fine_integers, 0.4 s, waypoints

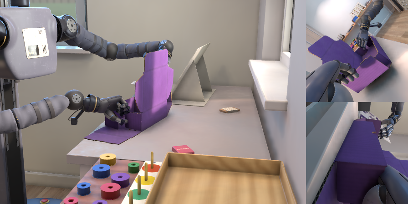R 518 36 33, 83 16 -53, -5 97 22, 0, tips 19 36 107, 19 50 108, 7 45 62, -10 43 56, -22 42 51. L 478 383 114, 28 -30 -91, -7 94 -33, 65, tips 15 -7 125, 21 -87 126, 4 -87 125, -13 -87 121, -27 -89 109. Base. Camera 1200 -1144 436, -43 87 -24, 89 45 0
51798,3636,3340,718,21413,2664,0,1899,3629,10702,1921,5014,10844,692,4468,6193,-1014,4336,5556,-2200,4174,5053,47765,38346,11397,-1660,28312,-4696,6523,1543,-714,12476,2063,-8742,12558,413,-8732,12523,-1267,-8733,12141,-2750,-8883,10922,0,0,0

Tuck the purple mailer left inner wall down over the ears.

51899,3559,2206,695,21034,2667,0,2161,5789,9162,2431,3215,9262,690,4451,6261,-1045,4278,5578,-2150,4136,5114,47856,37517,7006,-1655,28349,-4658,6070,1543,-761,12476,2063,-8596,12558,414,-8615,12523,-1271,-8703,12141,-2740,-8839,10910,-5,1,3
